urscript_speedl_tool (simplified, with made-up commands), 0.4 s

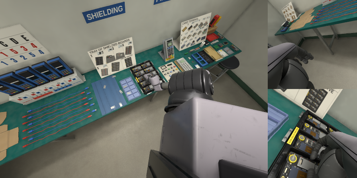R 120 893 487, -3 100 -2, -28 1 96, 10, tips 15 29 109, 22 64 110, 5 45 65, -12 42 57, -28 39 53. L -222 706 -375, 0 100 0, 97 0 -24, 96, tips 15 12 123, 26 -105 124, 5 -106 125, -16 -106 122, -40 -102 103. Base. Head -76 66. Camera 900, 0 91 41, 100 0 0

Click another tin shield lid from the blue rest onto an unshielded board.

right: speedl(in_tool([0.001, 0.001, -0.006, -0.04, -0.07, 0.46]), a=5)
right: rq_move(247)
right: set_thumb([0.000, 0.014, 0.000])
right: set_index([-0.002, -0.016, -0.003])
right: set_middle([0.000, -0.003, 0.025])
right: set_ring([0.000, -0.005, 0.023])
right: set_little([0.002, -0.005, 0.018])
left: speedl(in_tool([0.000, 0.000, 0.000, 0.00, 0.00, 0.00]), a=5)
left: rq_move(0)
left: set_thumb([0.000, 0.000, 0.000])
left: set_index([0.000, 0.000, 0.000])
left: set_middle([0.000, 0.000, 0.000])
left: set_ring([0.000, 0.000, 0.000])
left: set_little([0.000, 0.000, 0.000])
set_base([0.000, 0.000, 0.000])
set_head([0.00, 0.00])
